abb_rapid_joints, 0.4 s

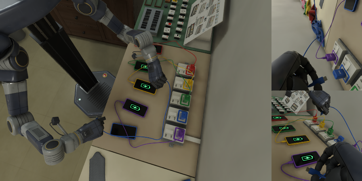R joints 52 53 -58 84 95 -89 -36, 469 -160 188, -23 34 -91, 45 87 21, 1, tips 19 35 106, 19 57 108, 6 45 62, -10 43 56, -22 42 51. L joints 41 36 -45 104 34 -68 -61, 592 197 212, 67 29 -69, -43 90 -4, 0, tips 19 -35 106, 19 -55 107, 7 -45 63, -10 -44 55, -22 -42 50. Torso joints 579. Base. Camera 708 -115 920, -26 25 -93, 75 66 -4
T_ROB_R: MoveAbsJ [52.3,53.0,-57.9,83.7,95.4,-88.8,-36.5], vmax, fine, tool0;
T_ROB_R: g_MoveTo 1.2;
T_ROB_R: Set_thumb [19.3,34.6,106.1];
T_ROB_R: Set_index [19.3,56.6,107.9];
T_ROB_R: Set_middle [6.3,44.8,62.5];
T_ROB_R: Set_ring [-9.9,43.3,55.7];
T_ROB_R: Set_little [-21.7,41.5,51.0];
T_ROB_L: MoveAbsJ [40.6,36.1,-45.4,104.0,33.8,-68.2,-60.6], vmax, fine, tool0;
T_ROB_L: g_MoveTo 0.0;
T_ROB_L: Set_thumb [18.8,-35.1,105.8];
T_ROB_L: Set_index [18.8,-55.3,106.7];
T_ROB_L: Set_middle [6.7,-44.7,62.8];
T_ROB_L: Set_ring [-9.9,-43.5,55.5];
T_ROB_L: Set_little [-22.4,-42.4,50.4];
Set_torso [578.7];
Set_base [0.0,0.0,0.0];

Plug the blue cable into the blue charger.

T_ROB_R: MoveAbsJ [53.8,44.5,-58.3,83.4,87.1,-81.6,-37.7], vmax, fine, tool0;
T_ROB_R: g_MoveTo 0.0;
T_ROB_R: Set_thumb [20.0,45.5,100.2];
T_ROB_R: Set_index [20.8,45.9,101.6];
T_ROB_R: Set_middle [6.3,44.8,62.4];
T_ROB_R: Set_ring [-10.1,43.6,55.4];
T_ROB_R: Set_little [-21.1,40.7,51.0];
T_ROB_L: MoveAbsJ [32.3,38.5,-46.1,84.6,28.7,-44.9,-65.7], vmax, fine, tool0;
T_ROB_L: Set_thumb [21.2,-57.9,90.8];
T_ROB_L: Set_index [23.8,-35.3,91.8];
T_ROB_L: Set_middle [6.7,-44.7,62.9];
T_ROB_L: Set_ring [-10.0,-43.6,55.4];
T_ROB_L: Set_little [-22.1,-42.5,50.4];
